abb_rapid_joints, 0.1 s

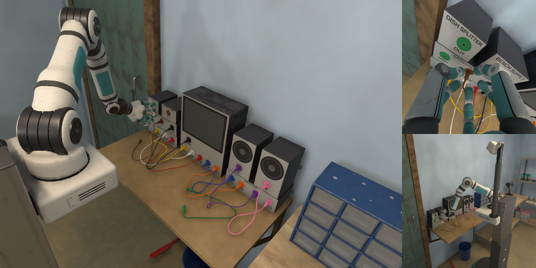R joints -45 52 106 59 -45 86, 618 347 173, 85 0 -52, -16 -95 -26, 36, tips 0 -26 147, 27 -9 147, 15 21 146, -16 21 147, -25 -8 146. Torso joints 894. Base. Camera -96 -623 853, 63 55 -55, 69 -72 7
MoveAbsJ [-45.2,52.2,106.4,58.8,-45.3,86.1], vmax, fine, tool0;
g_MoveTo 36.4;
Set_thumb [0.0,-26.2,146.8];
Set_index [26.6,-8.7,146.9];
Set_middle [15.5,21.1,146.2];
Set_ring [-15.6,21.2,146.5];
Set_little [-25.1,-8.3,146.2];
Set_torso [894.4];
Set_base [0.0,0.0,0.0];

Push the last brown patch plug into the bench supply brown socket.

MoveAbsJ [-45.2,51.1,106.4,60.7,-43.1,84.2], vmax, fine, tool0;
g_MoveTo 36.3;
Set_thumb [0.0,-26.4,146.8];
Set_index [24.3,-8.0,147.0];
Set_middle [15.4,21.3,146.2];
Set_ring [-15.4,21.0,146.5];
Set_little [-25.4,-8.4,146.2];
